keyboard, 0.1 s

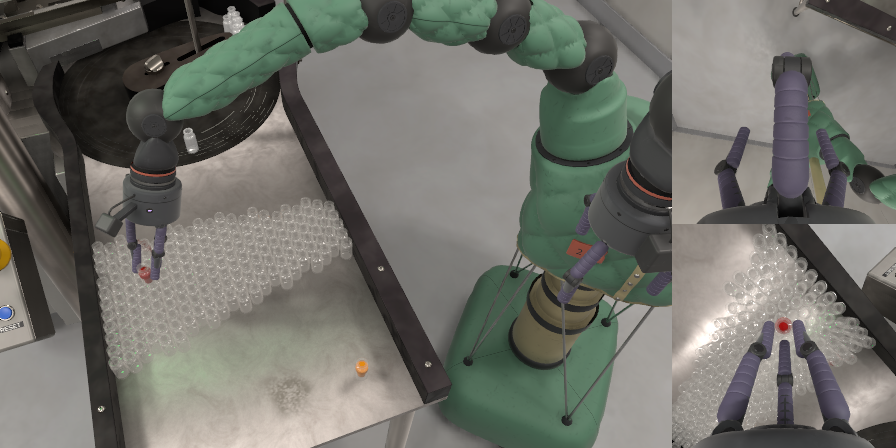R -295 782 511, -18 89 -43, -97 -23 -8, 25. L 294 568 360, 0 100 0, -91 0 42, 102. Camera 874, 0 80 60, 100 0 0

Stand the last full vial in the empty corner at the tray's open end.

R> d8 r1 s22 e1 x3
